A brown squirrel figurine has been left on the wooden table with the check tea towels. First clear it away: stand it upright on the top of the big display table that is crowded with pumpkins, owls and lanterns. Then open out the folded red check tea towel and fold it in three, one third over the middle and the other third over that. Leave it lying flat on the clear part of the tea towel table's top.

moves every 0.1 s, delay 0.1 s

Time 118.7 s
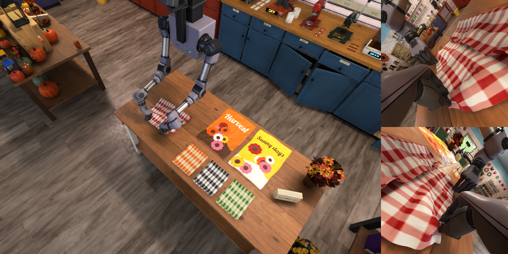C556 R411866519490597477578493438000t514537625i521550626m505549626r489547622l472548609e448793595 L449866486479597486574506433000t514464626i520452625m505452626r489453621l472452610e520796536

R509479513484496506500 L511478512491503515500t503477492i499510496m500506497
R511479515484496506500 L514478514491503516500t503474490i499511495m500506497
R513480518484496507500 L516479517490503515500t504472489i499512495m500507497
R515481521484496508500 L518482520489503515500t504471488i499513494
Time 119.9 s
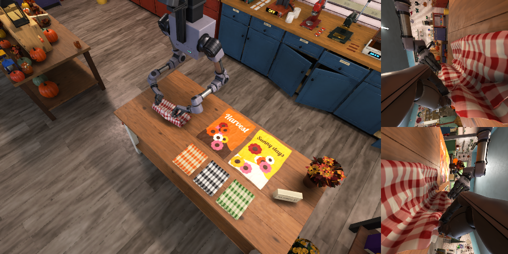C556 R432845544473558423590487458000t514538625i521550626m505548626r489547622l472548609e479795643 L471845512429557458558513420000t514463626i521451625m505452626r489453621l472452610e570791569

R519509524494499504500 L520510524495501505500t502484495i499508497m500504498
R518511522495500503500 L518512521496501504500
R516513520496500503500 L516513518496500503500
R514515518497500503500 L514513517497500503500
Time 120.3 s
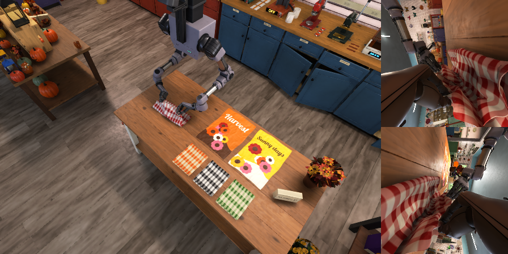C556 R439848553471550419591488460000t514538625i521550626m505548626r489547622l472548609e483792651 L478848521425549455556511418000t514463626i521451625m505452626r489453621l472452610e576787573

R513515516497500503500 L513514517498500502500
R511513512497500502500 L510512513498499501500
R508510509 L507510510498499501500
R504506505 L504506506
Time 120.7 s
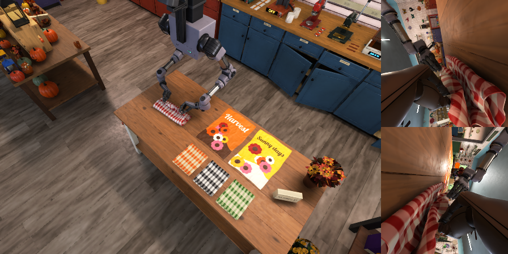C556 R445854560469545416591490460000t513538625i521550626m505548626r489547622l472548609e484789658 L484854528425545452557509418000t514463626i521451625m505452626r489453621l472452610e579784576

hold
hold
hold
R503501506502501500500t504524490i499488495m500493496l500501500 L505501504502500499500t502484495i499507497
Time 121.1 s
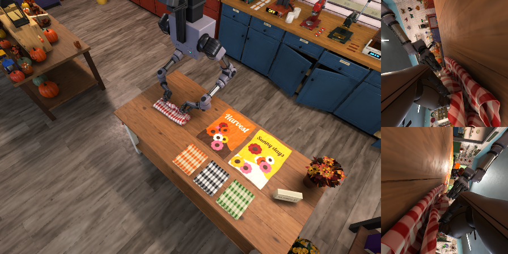C556 R445855561469545416591490461000t513538625i521550626m505548626r489547622l472548609e484789658 L484855528424544452557509418000t514463626i521451625m505452626r489453621l472452610e580784576

R506502511503501498500t503516494i500494497m500499497r500505500l499505500 L510502507503500497500t502490497i500501499m500499499r500496501l499497500
R508503514503500497500t502503498i500505500m500508500r499510500l498508500 L513502510503500497500t501499498i501491501m500491499r499490501l498491500
R507502514504500497500t501495499i501510500m500512500r499513500l498509500 L512502510503500497500t501504499i501491500m500490499r499492500l498489500
R507501515505500497500t501493500i501511500m500510499r499510500 L512501510504500496500t501506499i501490500m500489500r499493499
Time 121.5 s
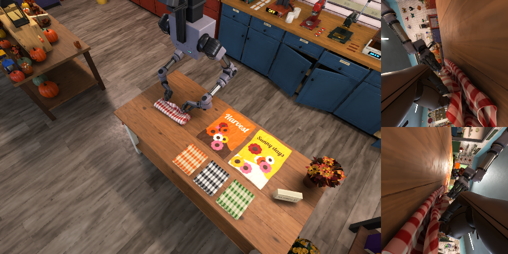C556 R448856564469548418591489460000t514539624i521553626m505552626r489551622l471552609e486787660 L488856531426548454557510419000t514462625i521448626m505449625r489449622l471448610e582783577

R507500516505499497500t501493500i501507499m500506499l499506500 L514500510505501495500i501494500m500494501r499494500l499495500
R507498518506499496500t500497501i500502500m500502500l499505500 L516498511506501495500i500497500l499496500
R507496518506499494500i500499500 L517497510507501495500
R507494518507499494500 L518495510507501494500l500499500
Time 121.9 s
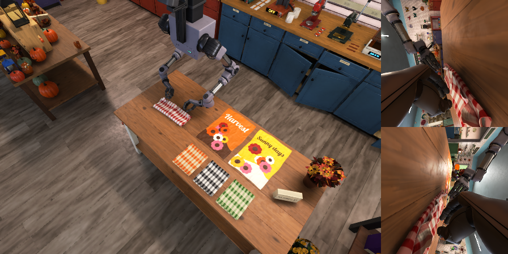C556 R451856572472556422591488459014t515533624i522562625m505561625r488561622l469561609e487784665 L494856536429556458557512419014t515467624i522439626m505439626r488440622l469439610e586779579

R506493518507499494500m500499500 L517493510507501494500
R505494517506499495500 L515493508506501495500
R504496512505499496500 L511495506505501497500
R502498506 L506498503503501498500
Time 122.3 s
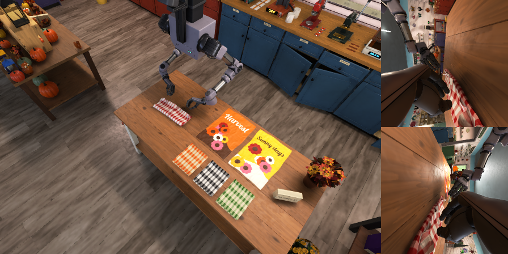C556 R454854580479566428590484460014t515532625i522561625m505561625r488561622l469562609e488780672 L502853540433566466557516419014t515468624i522439625m505439626r488439622l469438610e593773579

R500499502 L502500501501500499500
L499500500
L499500500
hold
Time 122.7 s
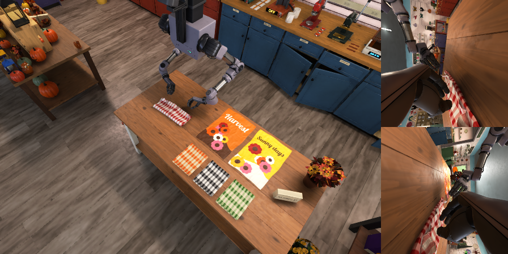C556 R454853581480567429590484459013t515532625i522561625m505561625r488561622l469562609e488780672 L502853541434568467557517420014t515468624i522439625m505439626r488439622l469438610e593773579

hold
R500500499
hold
hold
hold
